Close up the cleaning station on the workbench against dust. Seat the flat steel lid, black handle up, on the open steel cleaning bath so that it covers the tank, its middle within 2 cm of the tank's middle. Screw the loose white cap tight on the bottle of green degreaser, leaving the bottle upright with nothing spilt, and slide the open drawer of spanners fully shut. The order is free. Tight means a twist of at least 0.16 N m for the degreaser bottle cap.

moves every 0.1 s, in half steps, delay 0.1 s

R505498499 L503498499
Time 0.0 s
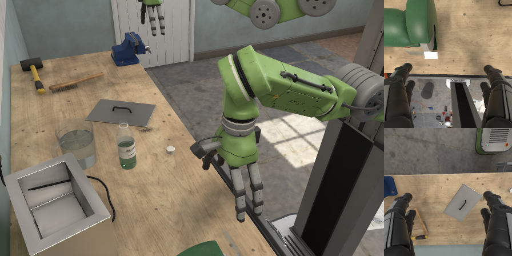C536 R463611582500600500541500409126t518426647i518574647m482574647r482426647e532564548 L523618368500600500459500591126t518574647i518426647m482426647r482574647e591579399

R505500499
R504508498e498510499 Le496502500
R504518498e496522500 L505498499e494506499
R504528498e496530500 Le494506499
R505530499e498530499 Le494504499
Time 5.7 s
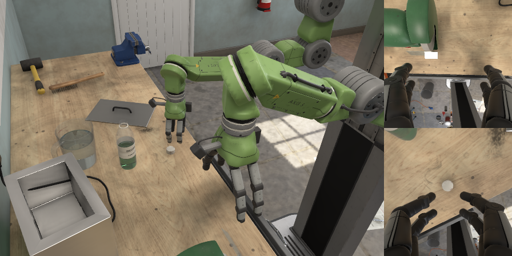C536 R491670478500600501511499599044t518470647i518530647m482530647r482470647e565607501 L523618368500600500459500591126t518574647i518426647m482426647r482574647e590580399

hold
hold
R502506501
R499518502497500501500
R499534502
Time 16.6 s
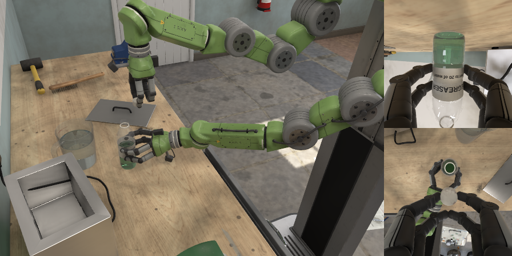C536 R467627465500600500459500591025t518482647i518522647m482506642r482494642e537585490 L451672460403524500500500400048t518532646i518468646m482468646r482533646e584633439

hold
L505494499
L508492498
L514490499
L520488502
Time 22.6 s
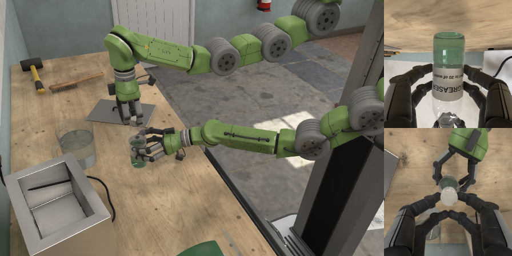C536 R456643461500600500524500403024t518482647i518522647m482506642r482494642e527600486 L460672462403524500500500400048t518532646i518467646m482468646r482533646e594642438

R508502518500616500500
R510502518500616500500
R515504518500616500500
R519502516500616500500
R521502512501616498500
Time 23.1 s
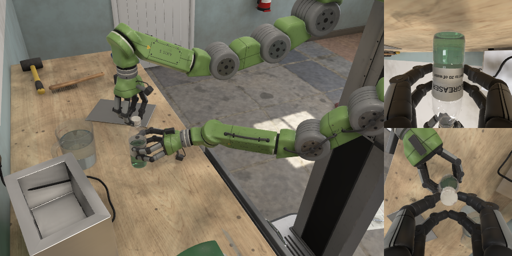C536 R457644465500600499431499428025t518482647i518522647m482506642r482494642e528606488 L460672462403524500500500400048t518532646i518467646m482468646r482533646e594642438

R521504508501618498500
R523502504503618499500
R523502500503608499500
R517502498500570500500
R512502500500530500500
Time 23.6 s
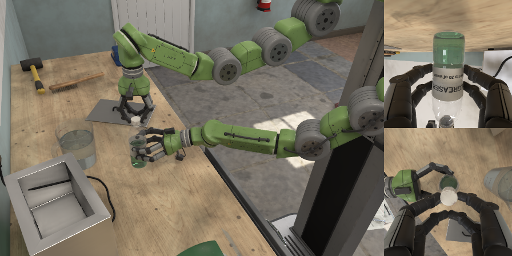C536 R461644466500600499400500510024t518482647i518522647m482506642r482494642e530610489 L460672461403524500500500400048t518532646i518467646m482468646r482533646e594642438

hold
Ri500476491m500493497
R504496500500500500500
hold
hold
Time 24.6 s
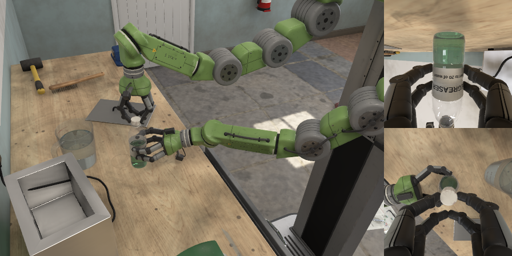C536 R461644466500600499401500513026t518481647i518522647m482506642r482493642e530609489 L460672461403524500500500400048t518532646i518467646m482468646r482533646e594642438

Rt500499500i500501500m500502500r500499500
Rt500498500i500502500m500502500r500498500
Rt500498500i500502500m500502500r500498500
Rt500493500i500506500m500511502r500489502
Rt500493499i500507499m500516503r500484503
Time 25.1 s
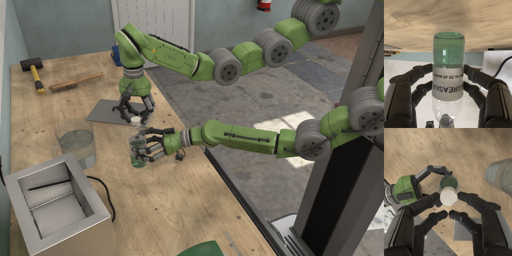C536 R461644466500600499401500513033t518477647i518526647m482510643r482490643e530610489 L460672461403524500500500400048t518532646i518467646m482468646r482533646e594642438

Ri500504499m500516503r500485503
Ri500501500r500489503
R504496500500486500500i500498500m500506501
R498498503501444498500m500503501
R492500502500404500500i500498500m500502501r500498500e495470501 Le497498501
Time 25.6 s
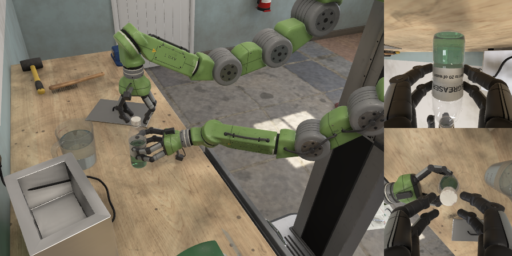C536 R460644466500600500400500497042t518472646i518529646m482527646r482473647e529608489 L460672461403524500500500400048t518532646i518467646m482468646r482533646e594642438

R488500500500386500500
R489500496499384502500
R489496491499382502500
R494496487499382502500
R495496485501382503500
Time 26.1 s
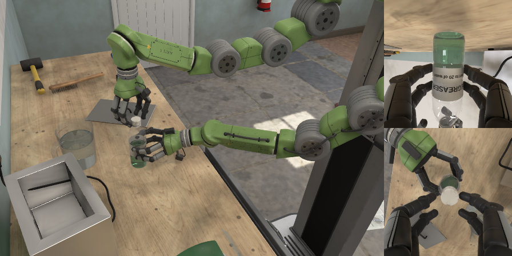C536 R456644465501600499451500413041t518472646i518528646m482528647r482472647e528601488 L460672462403524500500500400048t518532646i518467646m482468646r482533646e594643438

R498496483501382503500
R501498482500382500500
R506496482500382500500
R509498484500382500500
R514498485499382502500
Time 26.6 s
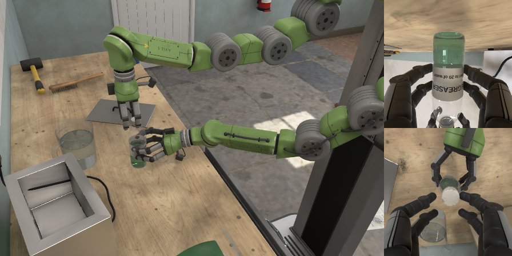C536 R456644461500600500551500414041t518472646i518528646m482528647r482472647e528596486 L460672461403524500500500400048t518532646i518467646m482468646r482533646e594643438

R516498484499382502500
R516496489500396500500
R513498494500438500500
hold
L503498499
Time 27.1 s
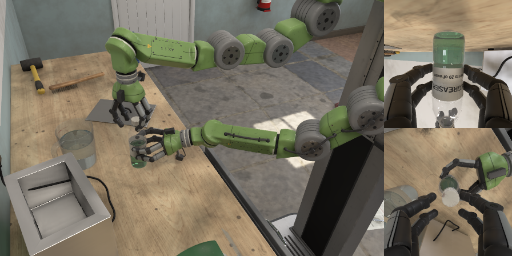C536 R458644458500600499594500466041t518472646i518528646m482528647r482472647e530594485 L460672461403524500500500400048t518532646i518467646m482468646r482533646e594643438

hold
hold
R504498500502500501500
Ri500499500m500499500r500501500
Rt500506500i500494500m500493500r500507500
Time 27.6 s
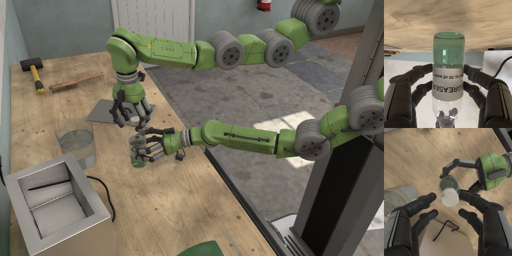C536 R458644458500600500594500466041t518472646i518528646m482528647r482472647e530594485 L460672462403524500500500400048t518532646i518467646m482468646r482533646e594642438

Rt500511500i500488500m500488500r500512500
Rt500511500i500488500m500489500r500511500
Rt500500499i500496499m500497499r500503499
Rt500506496i500485493m500488494r500512494
R504498500t500516492i500472486m500477487r500523487
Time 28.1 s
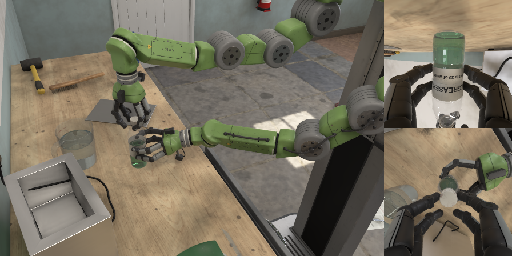C536 R458644458500600500594500466027t518479646i518522646m482516645r482484645e530594485 L460672462403524500500500400048t518532646i518467646m482468646r482533646e594642438

Rt500521491i500468484m500473485r500527485
Ri500470486m500483491r500517491
R501494503500526500500t500523491i500467485m500482492r500518492
R497496505500560500500
R495496509500584500500t500522490i500466484m500482491
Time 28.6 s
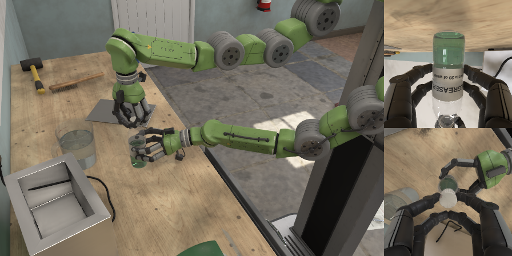C536 R457645459500600500586500449023t518482645i518521646m482505641r482495641e529595485 L460672462403524500500500400048t518532646i518467646m482468646r482533646e594642438

R497496510500590500500
R497496512500592500500
R499496513502592501500
R503496515502592501500
R505498515500590500500
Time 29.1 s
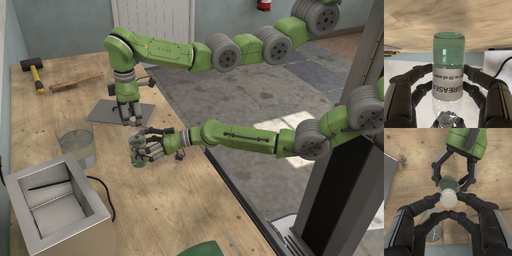C536 R455645462500600500522500403023t518482645i518521646m482505641r482495641e528598487 L460672462403524500500500400048t518532646i518467646m482468646r482532646e594642438

R506496513500578500500
R507496511500564500500 Lt500483496r500472490
R507496509500554500500
R508496507500550500500
R509496508502550501500
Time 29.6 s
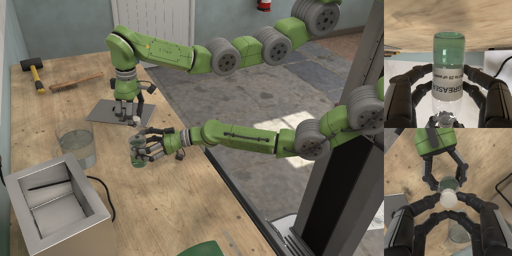C536 R456645464500600499466499406023t518482645i518521646m482505641r482495641e528601488 L460672462403524500499500400048t518531646i518467646m482468646r482532646e594642438

R510496506503550499500
R510498506501550498500
R510496506500550500500
R512496507500550500500
R511496504500550500500
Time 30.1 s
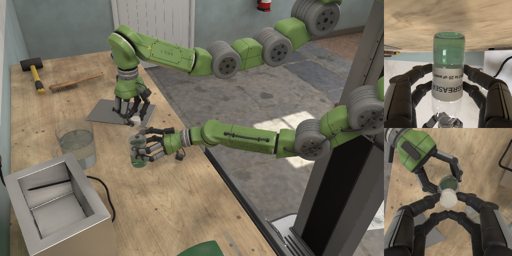C536 R457645466500600500428499430023t518482645i518521646m482505641r482495641e529604489 L460672462403524500499499400048t518531646i518467646m482468646r482532646e594642438

R511498504501550498500
R512496503501548498500
R512496503500548500500
R512498503500550500500
R514498504500552500500
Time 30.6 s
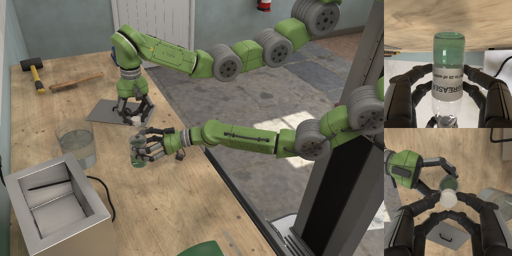C536 R459645466500600500405499467023t518482645i518521646m482505641r482495641e529607489 L460672462403524501499499400048t518531646i518467646m482468646r482532646e594642438

R513496501501550498500
R512496500501540498500e503494499
R510498499500528500500e503490499 Le495492501
R510498499500520500500
R509498501500518500500
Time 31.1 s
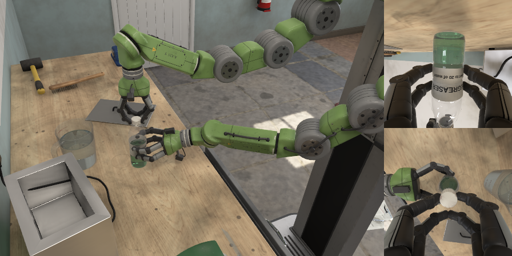C536 R461645466499600500400499498024t517482645i518521646m482505641r482495641e531607489 L460672462403524501499499400048t518532646i518467646m482468646r482532646e594642438

R503496499500496500500 L503496499500500500500
hold
hold
R505498499500500500500i499465482r500518489 L504496498
hold
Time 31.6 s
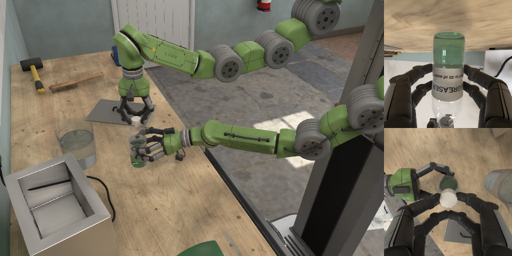C536 R460645466499600500400499496024t517482645i518521646m482505641r482495641e531607489 L460672462403524501498499400048t518532646i518467646m482468646r482532646e594642438

R506496501 L503496499500500500500
L503496499
hold
Ri499465483r500518490
Rt501515494i499474489m500487493r500513493 Lt500488497i500520495m500520495r500480494
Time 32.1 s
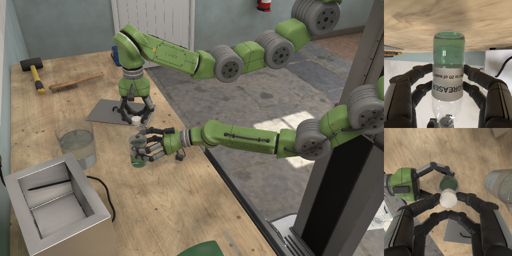C536 R460645466499600500400499496024t517482645i518521646m482505641r482495641e531607489 L460672462403524502498499400048t518532646i518467646m482468646r482532646e594642438

Rt500505498i500492498m500496498r500504498 Lt500497499i500506499m500506499r500494499
Rt500499500i500501500m500501500r500499500 Lt500501500i500499500m500499500r500501500
Rt500499500i500501500m500502500r500498500 Lt500501500i500499500m500499500r500501500
Rt500499500i500501500m500502500r500498500 Lt500502500i500498500m500498500r500501500
Rt500498500i500501500m500502500r500498500 Lt500502500i500498500m500498500r500502500
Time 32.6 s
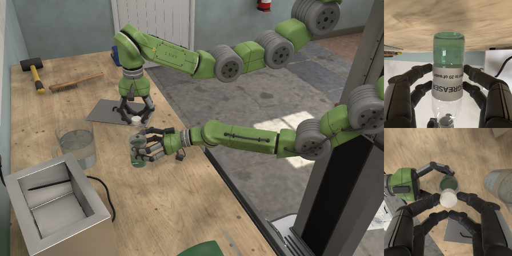C536 R460645466499600500400499496029t517479646i518524647m482508642r482492642e531607489 L460672462403524502498499400053t518534646i518465646m482465646r482535646e594642438

Rt500493500i500506500m500510502r500490502 Lt500506500i500494500m500494500r500506500
Rt501489501i500511500m500518504r500482504 Lt500511500i500489500m500489500r500511500
Rt501492501i500508500m500518504r500482504 Lt500511500m500489500r500511500
Rm500514503r500486503
Ri500499500m500508501r500492501 Li500497500
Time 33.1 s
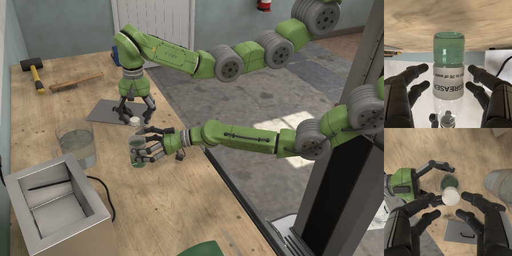C536 R460645466500600500400500496048t518469647i518533647m482526646r482474646e531607489 L460672462403524501498499400075t518546646i518454646m482454646r482546646e594642438

Lt500501501m500499501
Lr500500501
R505496499m500501500r500499500 L505498499
R505492499 L510496499502498501500
R505480499 L522494499
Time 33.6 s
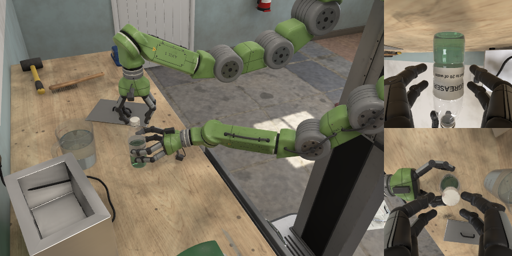C536 R460644466500600500400500496047t518469647i518531647m482530646r482470646e531607489 L461672462403524501499499400078t518547647i518453646m482453647r482547647e595642438

R504468500 L533490499
R504456500 L548488498
R507452500r500499500 L555482498
R507458500 L558484500
R505472499e502460501 L554484499e526516495
